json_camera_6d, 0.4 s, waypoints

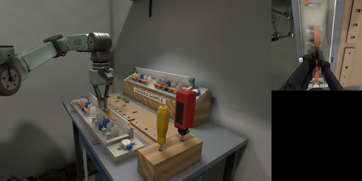R -133 59 660, 0 96 27, 83 -15 53, 3. Base. Camera 339, 1 -97 -26
{"arm": {"position": [-0.133, 0.059, 0.660], "rotation": [-0.551, -0.226, 0.803, 0.835, -0.149, 0.530], "gripper": 0.003}, "base": [0.000, 0.000, 0.000]}

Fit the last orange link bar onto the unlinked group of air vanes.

{"arm": {"position": [-0.154, 0.091, 0.648], "rotation": [-0.551, -0.222, 0.805, 0.835, -0.137, 0.534], "gripper": 0.000}, "base": [0.000, 0.000, 0.000]}
